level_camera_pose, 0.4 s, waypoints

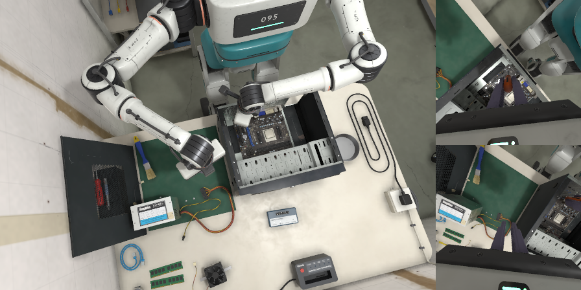R -51 820 115, 0 100 0, 83 0 56, 16. L 80 910 325, -4 99 14, 32 -13 94, 20. Base. Camera 1802, -1 97 22, 100 1 0
R487705279500600500583500556016 L520728331496599514532487594020 B500500500

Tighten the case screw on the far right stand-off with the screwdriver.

L522726321497600509449490585000
